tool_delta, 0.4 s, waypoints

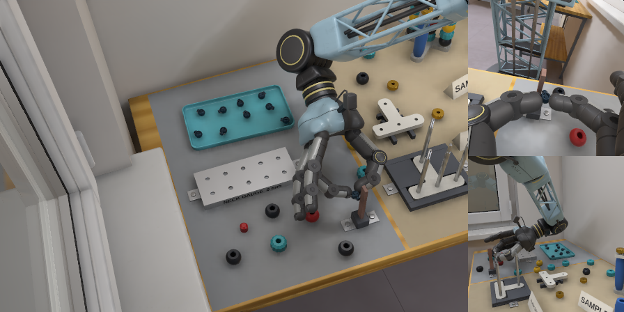R 143 862 587, 25 38 -89, -93 -16 -33, 7, tips 0 -17 158, 30 95 176, 0 14 161, -30 95 176. Base. Camera 1715, -6 78 62, 100 8 0

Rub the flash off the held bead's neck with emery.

R519502493500500500493t500509494i500500500m500484491r500500500 B500500500
